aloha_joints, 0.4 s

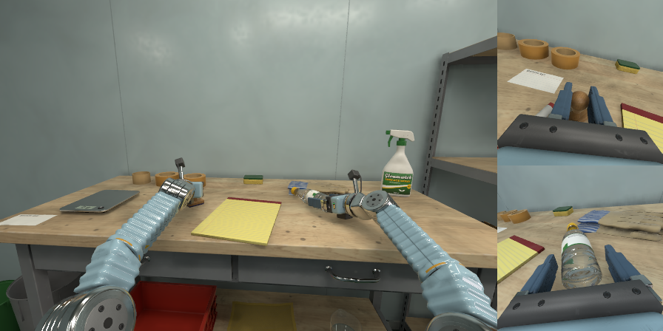R joints 2 44 14 37 16 35 133, 826 -182 935, 86 46 -23, 47 -88 0, 84. L joints -3 41 11 39 128 -27 24, 836 275 967, 97 10 -21, 10 -100 -1, 30. Torso joints 249. Camera 67 8 1207, 98 9 -20, 9 -100 0
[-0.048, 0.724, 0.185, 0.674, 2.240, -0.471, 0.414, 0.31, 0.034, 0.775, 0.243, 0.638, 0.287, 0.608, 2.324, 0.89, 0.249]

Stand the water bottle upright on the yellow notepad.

[-0.048, 0.725, 0.186, 0.673, 2.241, -0.472, 0.414, 0.00, 0.040, 0.768, 0.251, 0.656, 0.293, 0.593, 2.312, 0.81, 0.249]
